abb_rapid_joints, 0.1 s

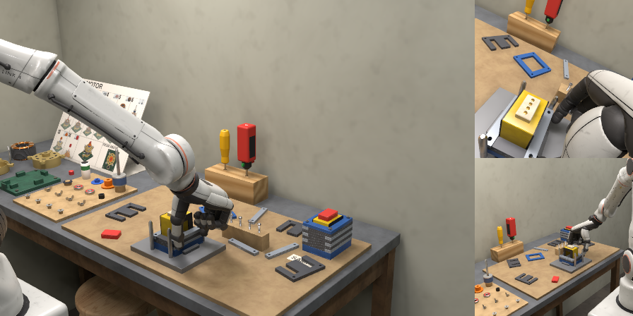R joints 41 1 128 42 47 -86, 489 -179 868, 1 24 -97, 100 -4 0, 38, tips 21 25 176, 21 107 178, 9 62 103, -14 58 91, -30 56 82. Torso joints 407. Base. Camera -415 -1049 1496, 73 59 -33, 62 -78 -2
MoveAbsJ [41.1,1.5,128.4,42.4,46.7,-86.4], vmax, fine, tool0;
g_MoveTo 38.3;
Set_thumb [20.6,25.0,176.2];
Set_index [21.3,107.2,177.7];
Set_middle [8.9,62.0,102.6];
Set_ring [-14.0,57.7,91.0];
Set_little [-30.5,55.8,82.4];
Set_torso [407.0];
Set_base [0.0,0.0,0.0];

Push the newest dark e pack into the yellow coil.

MoveAbsJ [41.4,1.6,128.1,42.2,47.0,-86.5], vmax, fine, tool0;
g_MoveTo 39.2;
Set_thumb [20.9,24.5,176.2];
Set_index [21.4,107.6,177.8];
Set_middle [8.9,62.0,103.6];
Set_ring [-14.0,57.8,91.7];
Set_little [-29.5,55.8,83.4];
Set_base [0.1,0.0,0.0];
